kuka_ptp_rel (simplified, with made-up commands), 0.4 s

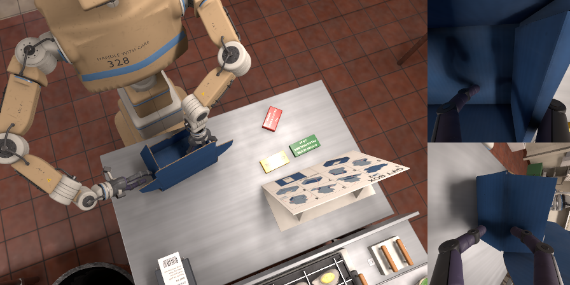R joints 79 45 -103 77 -31 42 44, 439 -170 906, -1 83 -55, -1 55 83, 44, tips 0 -31 146, 0 29 146. L joints 91 1 -114 83 -62 -11 83, 434 75 838, 24 -3 -97, -1 100 -3, 70, tips 0 44 146, 0 -43 147. Torso joints 516. Base. Camera 777 -82 2081, -27 16 -95, 48 88 1

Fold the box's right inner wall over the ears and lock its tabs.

R: PTP_REL {A1 7.35, A2 -6.88, A3 -1.20, A4 7.41, A5 -9.42, A6 -16.17, A7 8.02}
R: GRIP(45.7)
R: SET_index({index_x 0.0, index_y 0.9, index_z -0.3})
L: PTP_REL {A1 -0.01, A2 -0.02, A3 -0.01, A4 -0.06, A5 0.01, A6 0.02, A7 -0.03}
L: GRIP(84.6)
